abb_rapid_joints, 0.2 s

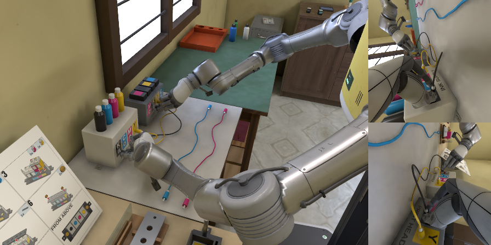R joints 33 49 -57 100 20 -21 -27, 718 -191 61, 81 -7 -58, 9 100 0, 0, tips 17 38 134, 18 62 136, 7 48 68, -11 47 60. L joints 55 46 -84 84 27 4 -27, 754 96 61, 82 -22 -53, 26 96 0, 2, tips 16 -36 134, 21 -60 135, 7 -49 68, -11 -46 60. Torso joints 754. Base. Camera 451 813 727, 14 -80 -58, -98 -20 4
T_ROB_R: MoveAbsJ [33.5,49.3,-57.0,99.6,20.2,-21.2,-27.0], vmax, fine, tool0;
T_ROB_R: g_MoveTo 0.5;
T_ROB_R: Set_thumb [16.5,38.4,134.3];
T_ROB_R: Set_index [18.4,61.7,135.6];
T_ROB_R: Set_middle [7.4,48.4,67.6];
T_ROB_R: Set_ring [-10.8,46.9,60.1];
T_ROB_L: MoveAbsJ [55.4,46.2,-84.4,84.4,26.9,4.3,-26.6], vmax, fine, tool0;
T_ROB_L: g_MoveTo 2.0;
T_ROB_L: Set_thumb [16.2,-36.0,133.8];
T_ROB_L: Set_index [21.4,-59.5,135.2];
T_ROB_L: Set_middle [7.1,-49.0,67.5];
T_ROB_L: Set_ring [-10.7,-46.2,60.2];
Set_torso [753.9];
Set_base [0.0,0.0,0.0];

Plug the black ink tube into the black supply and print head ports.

T_ROB_R: MoveAbsJ [33.9,49.2,-57.2,99.0,20.6,-20.8,-27.2], vmax, fine, tool0;
T_ROB_R: g_MoveTo 0.0;
T_ROB_R: Set_thumb [21.5,76.4,115.3];
T_ROB_R: Set_index [24.4,25.7,114.6];
T_ROB_R: Set_ring [-10.8,47.0,60.2];
T_ROB_L: MoveAbsJ [56.0,45.9,-85.0,83.6,27.2,4.8,-26.5], vmax, fine, tool0;
T_ROB_L: g_MoveTo 0.0;
T_ROB_L: Set_thumb [13.2,-73.0,115.8];
T_ROB_L: Set_index [23.4,-26.5,116.2];
T_ROB_L: Set_middle [7.1,-48.7,68.1];
T_ROB_L: Set_ring [-10.6,-45.8,60.3];
Set_base [0.1,0.0,0.0];
